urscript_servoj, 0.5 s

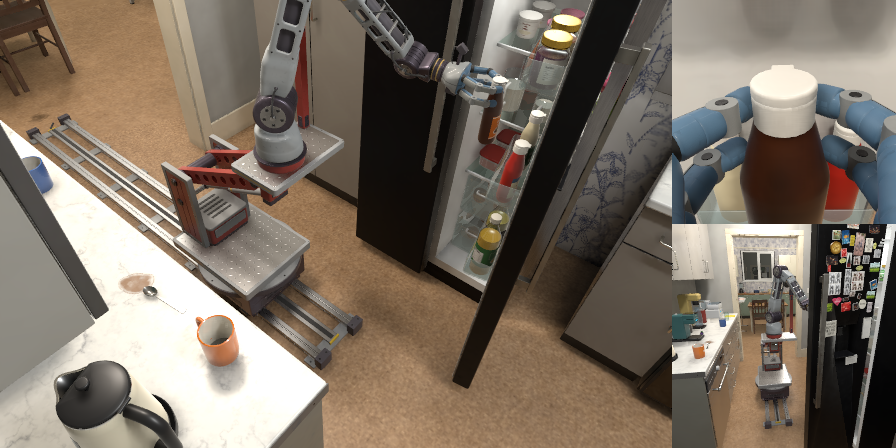R joints -37 10 128 38 -48 65, 833 276 1243, 98 16 -10, 17 -99 1, 26, tips 18 -20 145, 18 21 146, -18 31 146, -18 -31 146. Torso joints 429. Base. Camera 1224 -867 1897, -44 54 -71, 77 64 0
servoj([-0.6425, 0.1674, 2.2402, 0.6563, -0.8441, 1.1353])
rq_move(203)
set_thumb([0.018, -0.020, 0.145])
set_index([0.018, 0.021, 0.146])
set_middle([-0.018, 0.031, 0.146])
set_ring([-0.018, -0.031, 0.146])
set_torso([0.429])
set_base([0.000, 0.000, 0.0000])

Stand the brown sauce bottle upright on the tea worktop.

servoj([-0.6702, 0.1259, 2.2935, 0.6852, -0.8655, 1.1246])
rq_move(233)
set_thumb([0.018, 0.009, 0.129])
set_index([0.018, -0.023, 0.120])
set_middle([-0.018, -0.015, 0.124])
set_ring([-0.018, 0.013, 0.126])
